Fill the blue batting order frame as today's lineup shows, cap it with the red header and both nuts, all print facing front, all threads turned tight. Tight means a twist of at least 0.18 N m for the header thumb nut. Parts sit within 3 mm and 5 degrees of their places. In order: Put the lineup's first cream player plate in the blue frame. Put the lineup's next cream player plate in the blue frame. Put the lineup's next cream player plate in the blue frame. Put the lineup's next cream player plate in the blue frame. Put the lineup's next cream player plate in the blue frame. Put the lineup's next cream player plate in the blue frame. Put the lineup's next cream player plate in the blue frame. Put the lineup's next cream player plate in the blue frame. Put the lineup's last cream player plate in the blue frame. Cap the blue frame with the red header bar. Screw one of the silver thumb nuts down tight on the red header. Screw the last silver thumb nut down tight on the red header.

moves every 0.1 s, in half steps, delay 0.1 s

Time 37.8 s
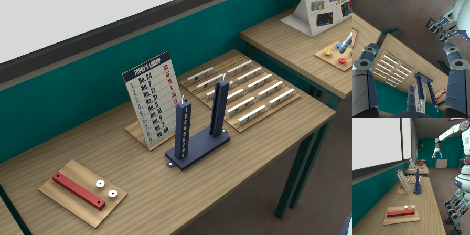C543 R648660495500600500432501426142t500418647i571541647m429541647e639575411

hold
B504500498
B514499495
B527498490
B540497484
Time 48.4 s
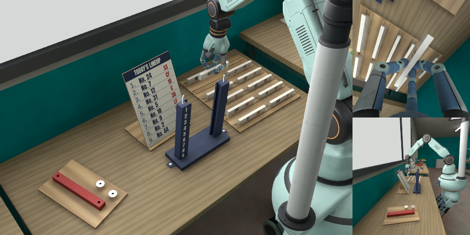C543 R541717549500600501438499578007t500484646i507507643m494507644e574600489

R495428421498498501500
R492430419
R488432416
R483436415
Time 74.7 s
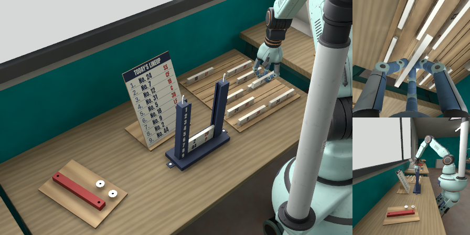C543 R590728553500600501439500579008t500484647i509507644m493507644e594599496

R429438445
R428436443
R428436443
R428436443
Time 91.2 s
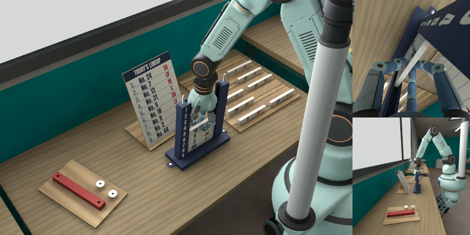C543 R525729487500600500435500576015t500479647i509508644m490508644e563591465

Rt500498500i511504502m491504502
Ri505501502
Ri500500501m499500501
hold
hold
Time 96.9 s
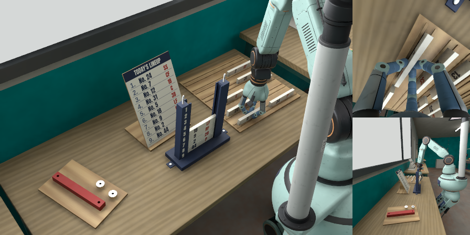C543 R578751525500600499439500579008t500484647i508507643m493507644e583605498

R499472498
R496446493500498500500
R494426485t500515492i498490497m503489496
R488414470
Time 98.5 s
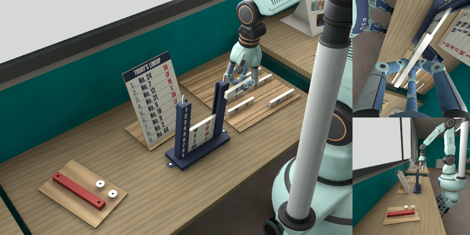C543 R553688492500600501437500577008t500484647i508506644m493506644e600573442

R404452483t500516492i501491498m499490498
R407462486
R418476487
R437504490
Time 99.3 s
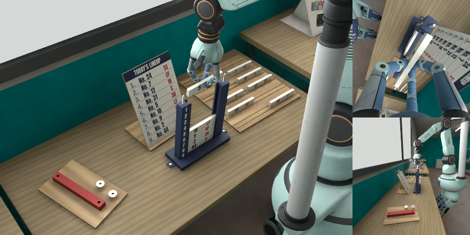C543 R525684487500600500436500577008t500484647i509506644m493506644e589575448

R500506500
hold
hold
hold
R502510499
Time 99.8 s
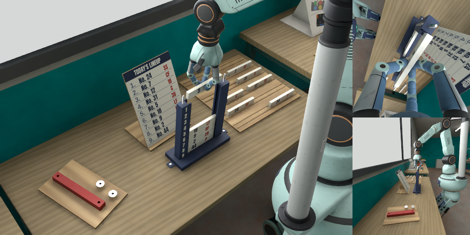C543 R525686487500600500436500577008t500484647i509506644m493506644e588576449

R502522499
R502530499
R500540500
R500560500
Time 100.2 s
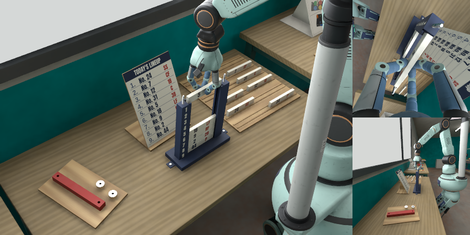C543 R525691487500600500436500577008t500484647i509506644m493506644e586577450

R500582500
R500598500
R500600500
R502580499
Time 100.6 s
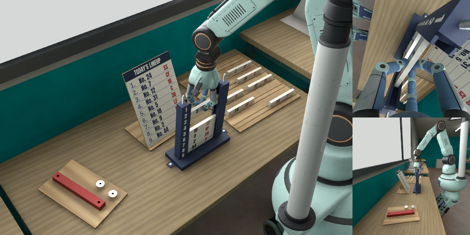C543 R525710487500600500436500577008t500484647i509506644m492506644e576581456

R502558499
R502538499
R500522500502502499500t500512494i501494498m500493498
R500510500t500504498i500498499m500498499
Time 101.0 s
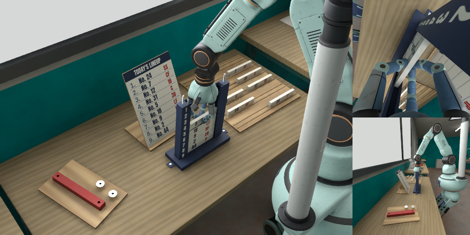C543 R525721487500600500436500577008t500484647i509506644m492506644e568587462

R499502498500500500500t500499500i501501500m499500500
Rt500497500i503502501m497501500
R500500500t500495500i505502501m495502500
Rt500492500i511504502m488505502
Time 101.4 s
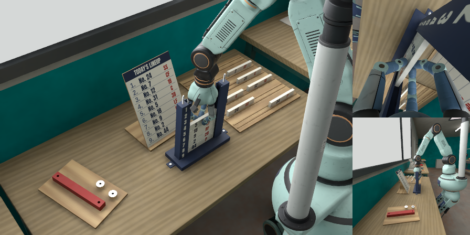C543 R525722487500600500436500577013t500481647i510508644m491508644e567587462

Rt500494500i510504502m486505502
Rt500497500m491503502
hold
hold
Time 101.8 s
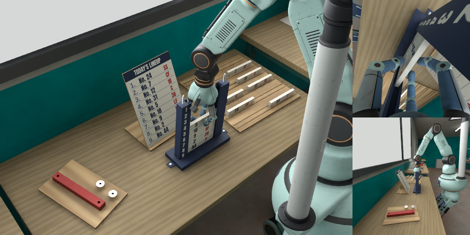C543 R525722487500600500436500577032t500475647i520512646m479512646e567587462

hold
Ri501500500
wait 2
R500488500
R501472498
R509460489
R519458478
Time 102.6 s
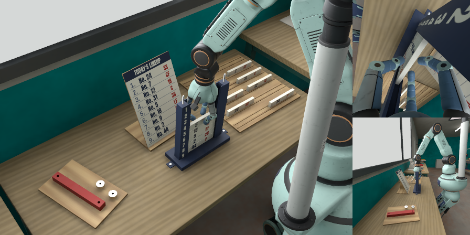C543 R525719487500600500436500577033t500475647i521512646m479512646e569586461

R538470456
R555490442
R568502454
R580508480
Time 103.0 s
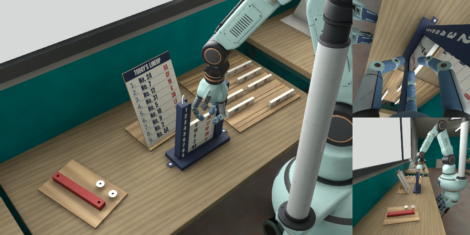C543 R533713478500600500436500577033t500475647i521512646m479512646e578580454

R584512519
R584514548
R579516563
R576518573500502500500
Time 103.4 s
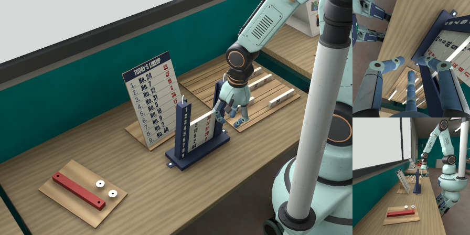C543 R551715480499600500436500577033t500475647i521512646m479512646e585578454

R569518579
R562516585
R552518593
R541518599
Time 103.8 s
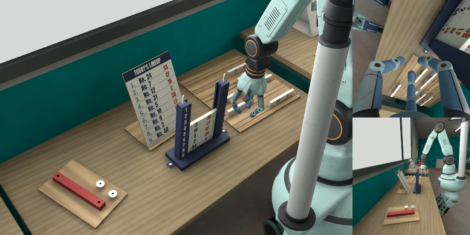C543 R566719497499600499437500578033t500475647i521512646m479512646e587580462

R530518604501502498500
R523518606
R519518607
R518516605
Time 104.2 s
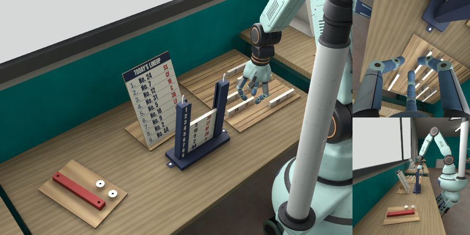C543 R573723519500600499438501578033t500475647i521512646m479512646e587586476

R518516605
R516516603
R516516603502502499500
R518518603
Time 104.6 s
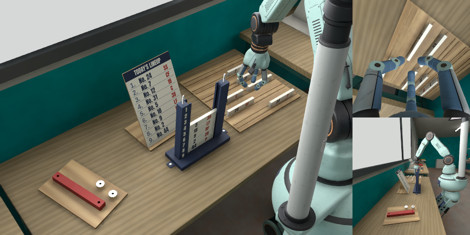C543 R577726542500600499438501578033t500475647i521512646m479512646e588595490

R518518603
R516516603
R516518603
R517522601502502501500
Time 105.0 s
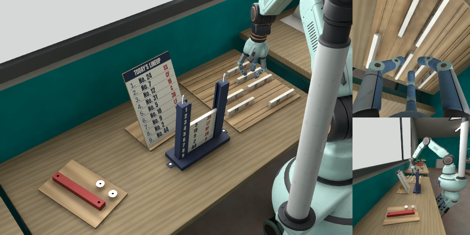C543 R581730565500600499438501579033t500475647i521512646m479512646e590608503

R516532589
R512542573
R506540546
R503530518
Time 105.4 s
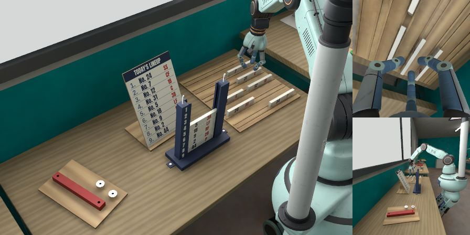C543 R584737584500600499439501579033t500475647i521512646m479512646e592624514

R501516504
hold
hold
hold
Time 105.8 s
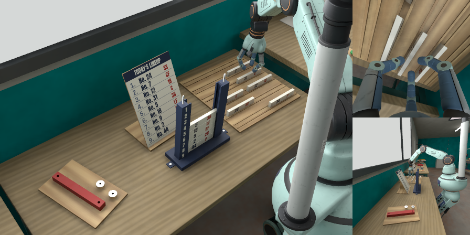C543 R584741587500600500439500579033t500475647i521512646m479512646e592628516

hold
R498510501
R498520501
R500532500
R500538500
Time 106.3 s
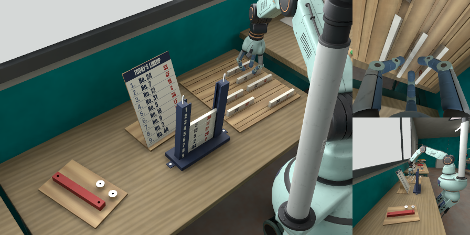C543 R584744587500600500439500579033t500475647i521512646m479512646e592630516

R500536500
R500524500
R500512500
hold
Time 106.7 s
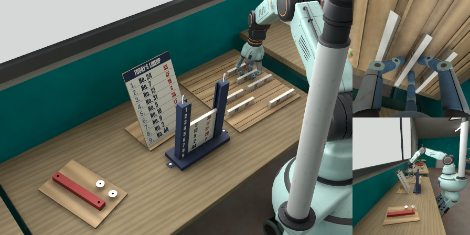C543 R584750587500600500439500579033t500475647i521512646m479512646e592634518

hold
Rt500506499i491495500m509495500
hold
Rt500506500i495497500m504497500
Rt500504500i496498500m504498500
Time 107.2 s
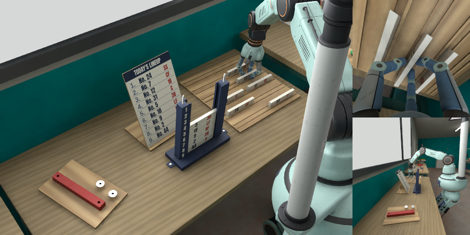C543 R584750587500600500439500579020t500480646i515509647m485509647e592634518

Rt500504500i498499500
Rt500501500i499499500m501499500
Rt500505497i494496496m507496496
Rt500510495i488492492m512492492
Rt500513494i485491491m515491491
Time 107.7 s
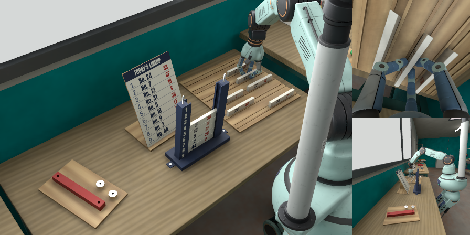C543 R584750587500600500439500579016t500482647i513508646m487508647e592634518

Rt500512494i489492493m510492493
R500500500t500513494i493492496m506492496
Ri495492496
hold
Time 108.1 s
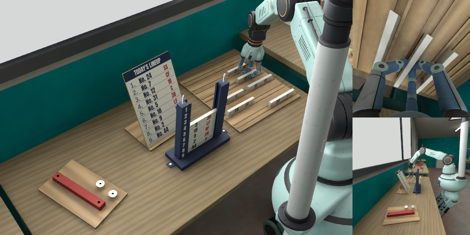C543 R584750587500600500439500579007t500483646i507506643m493506643e592634518

Ri495491496m505491496
hold
R500492500
R500480500
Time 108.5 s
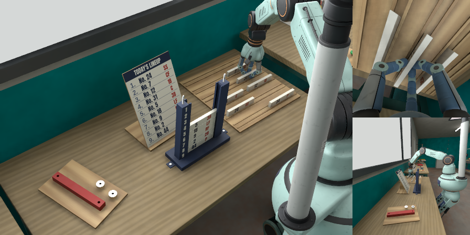C543 R584750587500600500439500579007t500483646i507506644m493506644e592634518

R496460495i496490495m504490495
R492438486499498498500
R481426468
R466430445t500514493i497490496m503490496
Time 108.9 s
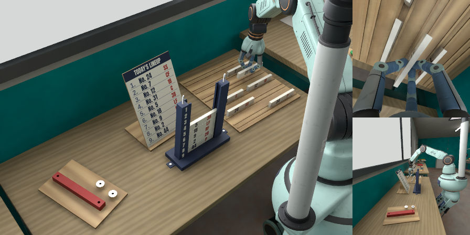C543 R583740584500600500438500579007t500483646i507506644m493506644e591628515

R458436431
R452438424
R452440424498498501500t500513494i491493493m509493493
R452440422
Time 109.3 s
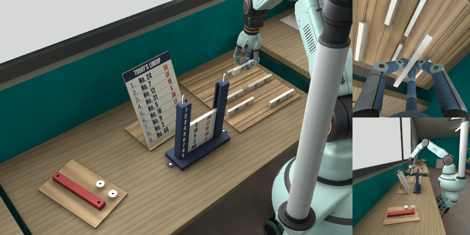C543 R574726570500600501438500579007t500483646i507505644m493505644e587611504

R452440422
R454442423
R454442423
R452440424498498501500
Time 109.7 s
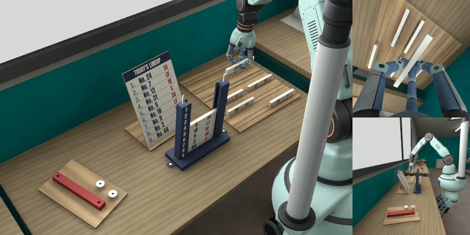C543 R564713553500600501438500578007t500483646i506506643m493506643e584597490

R452442422
R452444424
R453442426
R453440426
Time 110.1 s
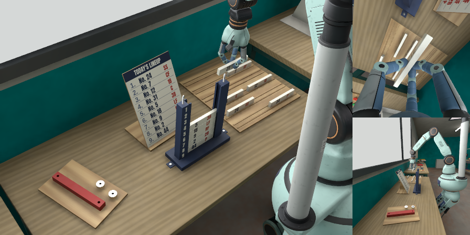C543 R553700536500600501437500578007t500483646i506506643m493506643e584586475

R454442423498498499500
R452444422
R452446422
R451448420
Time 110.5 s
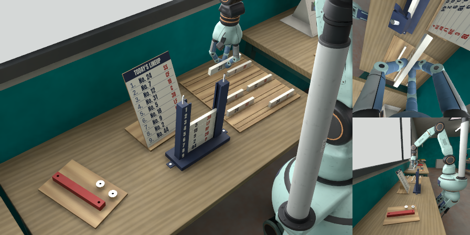C543 R543688519501600500436500577007t500483646i506506643m493506643e586580461

R450452416
R450458416498498501500
R451470418
R456486423
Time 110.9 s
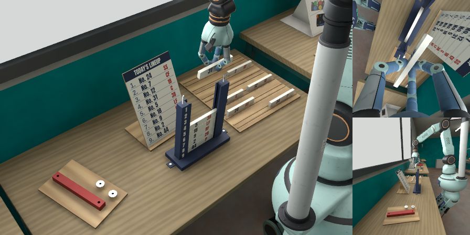C543 R532678500501600500436500577007t500483646i506506643m493506643e590576451

R464508435
R473530454
R484540473
R493536489
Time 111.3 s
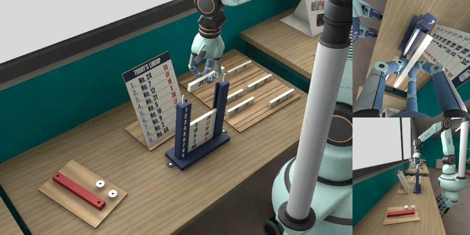C543 R526681488501600500436501577007t500483646i506506643m493506643e590575448

R497524497
R499512498
hold
hold
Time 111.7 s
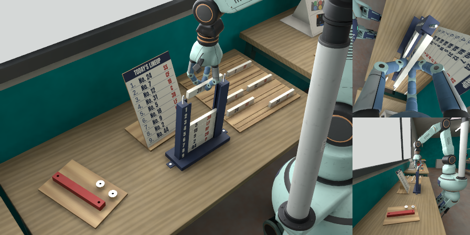C543 R525686487501600499436501577007t500483646i506506643m493506643e587576449

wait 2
R500508500
R500518500
R500526500
R500532500502498499500
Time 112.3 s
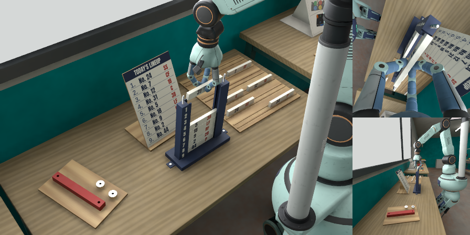C543 R525688487500600499436501577007t500483646i506506643m493506643e586576450

R500548500
R500566500500500500500
R500580500
R500584500
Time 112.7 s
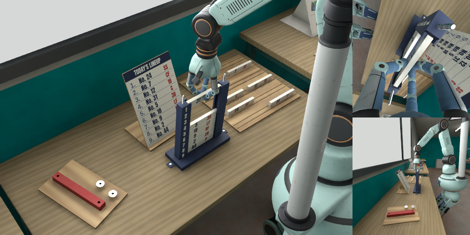C543 R525698487501600500435501576007t500483646i506506643m494506643e581579453

R500568500
R500550500
R500530500
R500518500t500509496i494494496m507494496
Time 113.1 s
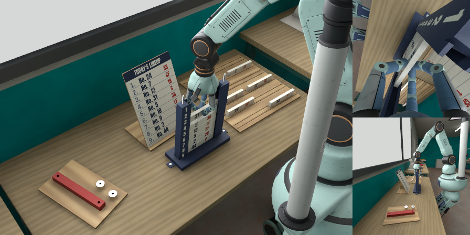C543 R525713487501600500435501576007t500483646i506506643m494506643e572584459

R500510500t500503499i498498499m502498499
Rt500499500i501501500m499501500
Rt500497500i503502500m497502500
Rt500495500i504502500m496502500
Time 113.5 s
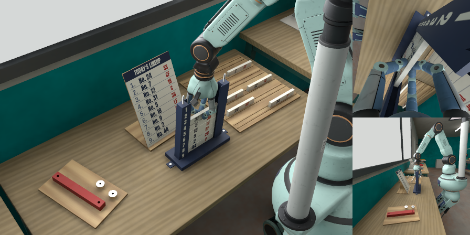C543 R525716487501600500435501576009t500482646i506507644m493507644e571585460

Rt500492500i511504502m490504502
Rt500495500i512504502m489504502
Rt500498500i510503502m491503502
Ri506502502m494502502
